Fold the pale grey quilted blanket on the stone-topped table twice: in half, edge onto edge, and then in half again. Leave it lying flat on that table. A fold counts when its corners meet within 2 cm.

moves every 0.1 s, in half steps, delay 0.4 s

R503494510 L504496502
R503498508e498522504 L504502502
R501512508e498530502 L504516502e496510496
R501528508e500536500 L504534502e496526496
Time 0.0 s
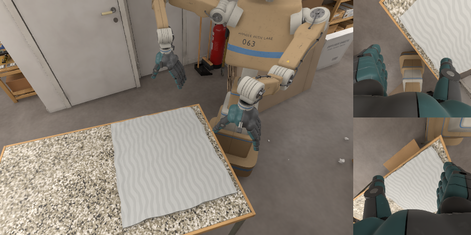C547 R485691506501600500594499465157t500404681i543593684m514593684r486593684l457593684e480595584 L565690397500600500406500535156t500597680i543407683m514407683r486407683l457407683e622652452

R503538508e500544500 L504542502e496534496
R503536506e503524492 L504540502e496534496
R503526508e508494481 L504530502e496526496
R503510508e506490487 L504514502e496508496
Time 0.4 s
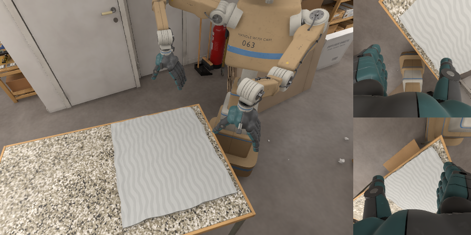C547 R484695506501600500594499465157t500404681i543593684m514593684r486593684l457593684e480598583 L565694397500600500406500535156t500597680i543407683m514407683r486407683l457407683e622656452

hold
hold
L502496502
hold
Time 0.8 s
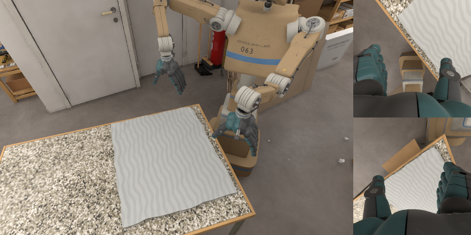C547 R484702506501600500594499465157t500404681i543593684m514593684r486593684l457593684e481600581 L565701397500600500406500535156t500597680i543407683m514407683r486407683l457407683e621663451

Rt500501500i500499500m500499500r500499500l500499500 Lt500499500i500501500m500501500r500501500l500501500
Rt500506500i500494500m500494500r500494500l500494500 L504502500499506506500t500493500i500507500m500507500r500507500l500507500
Rt500511500i500488500m500488500r500488500l500488500 L502506496501512512500t500488500i500512500m500512500r500512500l500512500
Rt500511500i500489500m500489500r500489500l500489500 L501510494500520518500t500489500i500512500m500512500r500512500l500512500
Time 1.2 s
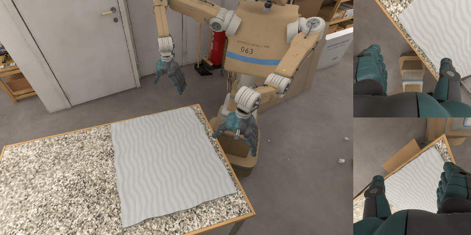C547 R485703506501600500594499465157t500404681i543593684m514593684r486593684l457593684e482599581 L565701397500600500406500535156t500597680i543407683m514407683r486407683l457407683e621664451

Rt500510499i500489499m500489499r500489499l500489499 L502514496500528522500t500490500i500511500m500511500r500511500l500511500
Rt500509499i500489500m500489500r500489500l500489500 L508518499499536528500t500490499i500511500m500511500r500511500l500511500
Rt500509499i500489500m500489500r500489500l500489500 L516518502498544532500t500490500i500511500m500511500r500511500l500511500
Rt500510499i500488500m500488500r500488500l500488500 L525518511498550532500t500490500i500511500m500511500r500511500l500511500
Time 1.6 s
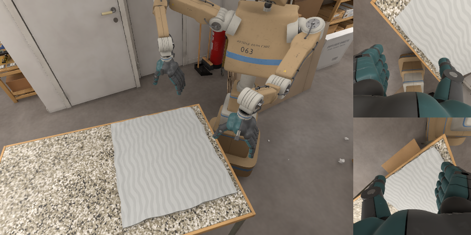C547 R485703506501600500594499465144t500413681i543582684m514582684r486582684l457582684e482599581 L564703396492600501410492543143t500587681i543418684m514418684r486418684l457418684e624667451

Rt500511500i500489500m500489500r500489500l500489500 L530516515495550530500t500490500i500511500m500511500r500511500l500511500
Rt500511500i500489500m500489500r500489500l500489500 L536516520493550529500t500490500i500511500m500511500r500511500l500511500
Rt500511500i500489500m500489500r500489500l500489500 L540514525491550529500t500490500i500511500m500511500r500511500l500511500
Rt500511500i500489500m500489500r500489500l500489500 L543512525487548527500t500490500i500511500m500511500r500511500l500511500
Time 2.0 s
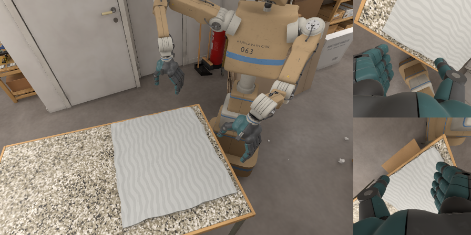C547 R485703506501600500594499465120t500424681i543569684m514569684r486569684l457569684e482599581 L567707396471595506432475569120t500576681i543431684m514431684r486431684l457431684e634677452

Rt500511500i500489500m500489500r500489500l500489500 L545510527483548526500t500490500i500511500m500511500r500511500l500511500
Rt500511500i500488500m500488500r500488500l500488500 L545510529481548526500t500490500i500504500m500504500r500504500l500504500
Rt500511500i500488500m500488500r500488500l500488500 L545512529477548526500t500490500i500505500m500505500r500505500l500505500
Rt500511500i500495500m500495500r500495500l500495500 L543512527473546525500t500501500i500501500m500501500r500501500l500501500
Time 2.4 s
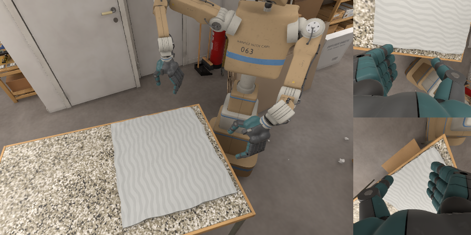C547 R485703506501600500594499465099t500434681i543558684m514558684r486558684l457558684e482599581 L573710400456589512465471589099t500567681i543442684m514442684r486442684l457442684e644685454

Rt500511500i500495500m500495500r500495500l500495500 L541512527473544525500t500493499i500505499m500505499r500505499l500505499
Rt500502500i500499500m500499500r500499500l500499500 L541512527469542525500t500498500i500502500m500502500r500502500l500502500
Rt500508499i500494499m500494499r500494499l500494499 L542514525467540524500t500496500i500501500m500501500r500501500l500501500
Rt500503500i500498500m500498500r500498500l500498500 L542516525463538524500t500496500
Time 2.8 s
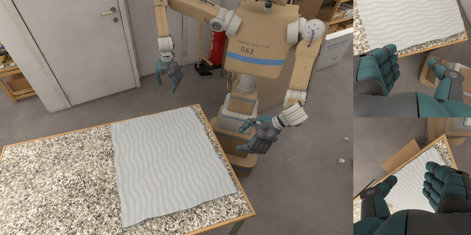C547 R485703506501600500594499465072t500446681i543544684m514544684r486544684l457544684e482599581 L583713407442580515508487599081t500557681i543450684m514450684r486450684l457450684e661697460

Rt500505500 L540518525461536524500t500490499i500504500m500504500r500504500l500504500
Rt500505500i500498500m500498500r500498500l500498500 L540520525459534522500t500500499i500500499m500500499r500500499l500500499
Rt500514498i500494499m500494499r500494499l500494499 L540520523457532521500t500499500i500499500m500499500r500499500l500499500
Rt500502500i500500499m500500499r500500499l500500499 L540522523455532521500i500498500m500498500r500498500l500498500
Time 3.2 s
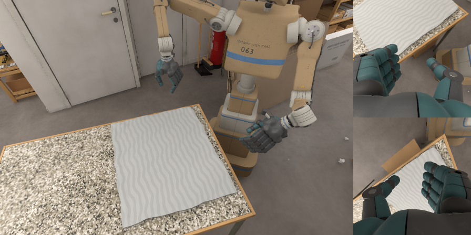C547 R485703506501600500594499465061t500453680i543540683m514540683r486540683l457540683e482600581 L592716412432572514538517591077t500555681i543452684m514452684r486452684l457452684e674703468

Ri500502500m500502500r500502500l500502500 L540524523454530519500
L540526523452526519500
L540528525450524517500
L536528524452520513500
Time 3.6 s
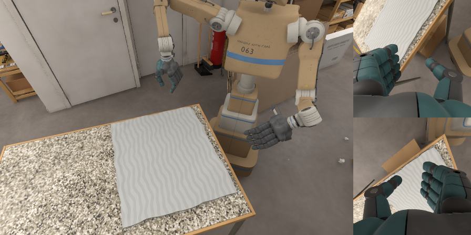C547 R485702506501600500594499465051t500460680i543537683m514537683r486537683l457537683e482600581 L600721417424564509552552568074t500552680i543452683m514452683r486452683l457452683e687708479

R501494506 L532526520454518511500
L526524515461514510500
L521522512467508508500
L515516510477504506500
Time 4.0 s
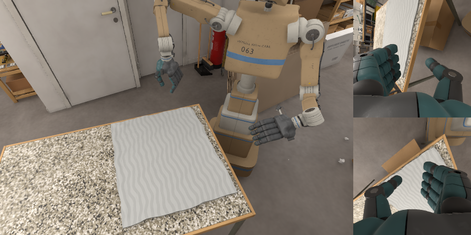C547 R485702506501600500594499465057t500457680i543540683m514540683r486540683l457540683e481600581 L608727422418557501554578533074t500552681i543452683m514452683r486452683l457452683e698711493

L511510507486502502500
L506504503492502501500
hold
hold
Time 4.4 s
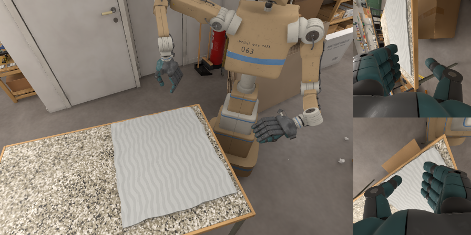C547 R484702506501600500594499465057t500457680i543540683m514540683r486540683l457540683e481600581 L612732424414551494550586510074t500552681i543452683m514452683r486452683l457452683e703711501

hold
L504496502
hold
R506496505
R512498501496500498500e500504498
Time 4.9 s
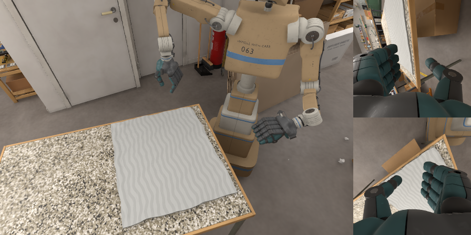C547 R484702506501600500594499465057t500457680i543540683m514540683r486540683l457540683e481600581 L613733424414550492550587505074t500552681i543452683m514452683r486452683l457452683e704712504

R521500496495502491500e500506502
R531502491491506487500e498510504
R542506485488508483500e497516510
R553506480485510476500e497522512
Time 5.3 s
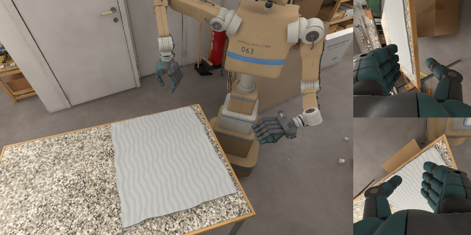C547 R485703506502600499594498465057t500457680i543540683m514540683r486540683l457540683e481600581 L613733424414550492550586505074t500552681i543452683m514452683r486452683l457452683e704712504

R561504473481512472500e494526513
R566500467479516470500e496530516
R571494460476520465500e496536518
R570486451472524461500
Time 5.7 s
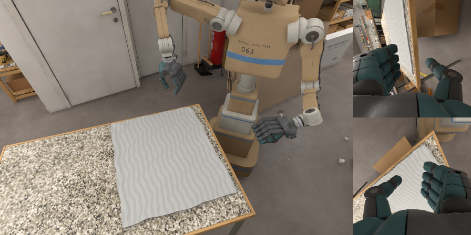C547 R492705502512599492591486461057t500457680i543540683m514540683r486540683l457540683e481602582 L613733424414550492550586505074t500552681i543452683m514452683r486452683l457452683e704712504

R567478445470530458500
R557470440471536456500
R543462436469542456500
R525456436469548454500
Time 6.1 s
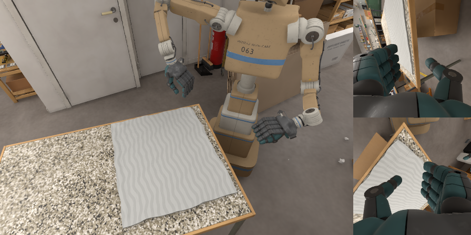C547 R509704491536588470575453453057t500457680i543540683m514540683r486540683l457540683e480609585 L613733424414550492550586505074t500552681i543452683m514452683r486452683l457452683e704712504

R505456438473554455500
R482458444475560455500
R457466455477566455500
R433480470483570456500
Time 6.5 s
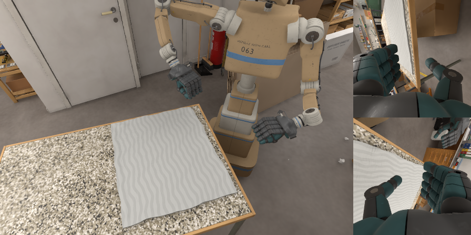C547 R518697476547564440539423449057t500457680i543540683m514540683r486540683l457540683e480617591 L613733424414550492550586505074t500552681i543452683m514452683r486452683l457452683e704712504

R417498489491574455500
R404520509499578456500
R402544533505580458500
R407570560513580457500
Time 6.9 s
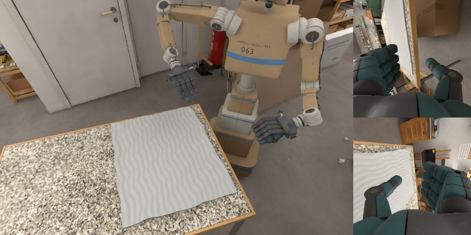C547 R509690465528540413486412455057t500457680i543540683m514540683r486540683l457540683e483630598 L613733424414550492550586505074t500552681i543452683m514452683r486452683l457452683e704712504

R418590585521578458500
R433600599529574461500
R450602603532568463500
R467596595534562466500
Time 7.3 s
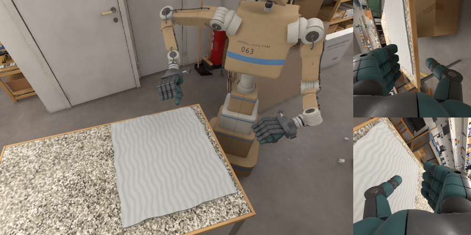C547 R487701471487541410437426476057t500457680i543540683m514540683r486540683l457540683e489642607 L613733424414550492550586505074t500552681i543452683m514452683r486452683l457452683e704712504

R481584576534552468500
R494570554534540470500
R511560531534530470500
R528550515532522469500
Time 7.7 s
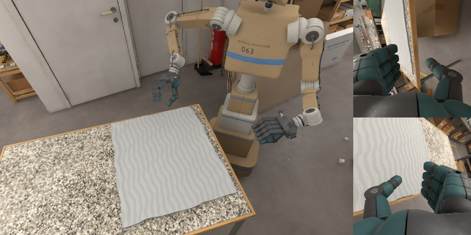C547 R474724492461566436413451502057t500457680i543540683m514540683r486540683l457540683e496654613 L613733424414550492550586505074t500552681i543452683m514452683r486452683l457452683e704712504

R550540504530514467500
R565532497528506463500
R577522493525498460500 L502498502
R584512489522492462500
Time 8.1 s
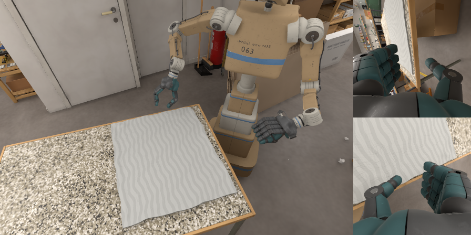C547 R476738501467587463406470514057t500457680i543540683m514540683r486540683l457540683e500670607 L613733424414550492550586505074t500552681i543452683m514452683r486452683l457452683e704712504

R586502487522486464500
R584492487520482464500
R580486487516480466500
R574480488513480469500
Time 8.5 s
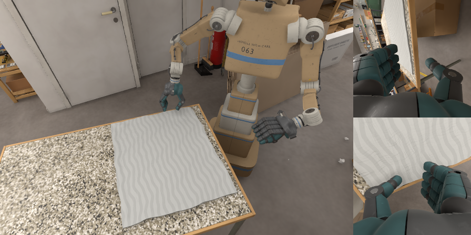C547 R490744500489597479401491512057t500457680i543540683m514540683r486540683l457540683e502681598 L613733424414550492550586505074t500552681i543452683m514452683r486452683l457452683e704712504

R565476491511480473500
R557476494509480477500
R549478495506482481500
R539478496506484485500
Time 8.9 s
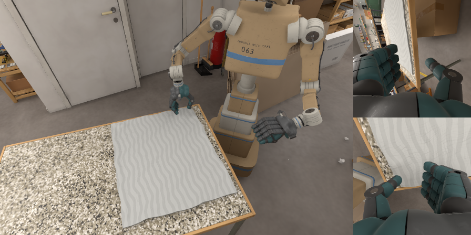C547 R510743497519598494402518497057t500457680i543540683m514540683r486540683l457540683e506692582 L613733424414550492550586505074t500552681i543452683m514452683r486452683l457452683e704712504

R528482497503488488500
R520486498503492490500
R512492499
R506494501500498498500
